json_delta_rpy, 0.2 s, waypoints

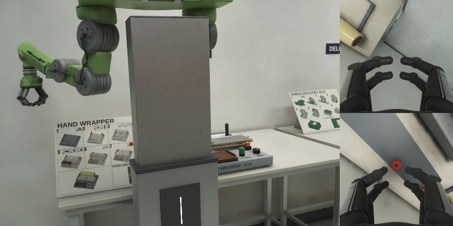R 610 -235 106, 0 0 -100, -71 71 0, 37, tips 19 -26 147, 18 26 147, -18 26 147, -18 -26 147. L 497 492 311, 0 0 -100, -57 82 0, 14, tips 18 15 131, 18 -15 131, -18 -15 130, -18 15 131. Base. Camera -980 281 462, 94 -30 -15, -31 -95 -4

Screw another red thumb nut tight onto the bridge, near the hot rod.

{"right": {"position": {"x": 0.3, "y": 1.2, "z": -5.2}, "grip": 0.30, "thumb": {"thumb_x": 0.0, "thumb_y": -0.2, "thumb_z": 0.0}, "index": {"index_x": 0.0, "index_y": 0.4, "index_z": -0.1}, "middle": {"middle_x": 0.0, "middle_y": 0.4, "middle_z": 0.2}, "ring": {"ring_x": 0.0, "ring_y": -0.4, "ring_z": -0.1}}, "left": {"position": {"x": 0.1, "y": 0.3, "z": -0.3}, "thumb": {"thumb_x": 0.0, "thumb_y": 0.3, "thumb_z": 0.0}, "index": {"index_x": 0.0, "index_y": 0.2, "index_z": -0.1}, "middle": {"middle_x": 0.0, "middle_y": -0.1, "middle_z": -0.1}, "ring": {"ring_x": 0.0, "ring_y": 0.2, "ring_z": -0.1}}, "base": {"forward": 0.0, "left": 0.2, "turn_left": 0.0}}
